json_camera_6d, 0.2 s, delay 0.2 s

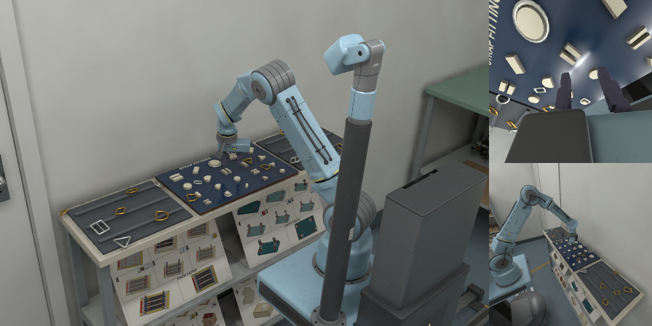R -63 -5 1858, -5 82 58, 100 5 2, 37. Base. Camera 1847, 3 -86 -51
{"arm": {"position": [-0.063, -0.005, 1.858], "rotation": [0.008, -0.577, 0.817, 0.999, 0.047, 0.024], "gripper": 0.037}, "base": [0.000, 0.000, 0.000]}

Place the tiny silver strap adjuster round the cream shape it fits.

{"arm": {"position": [-0.060, -0.053, 1.949], "rotation": [-0.185, -0.648, 0.739, 0.979, -0.058, 0.195], "gripper": 0.032}, "base": [0.000, 0.000, 0.000]}
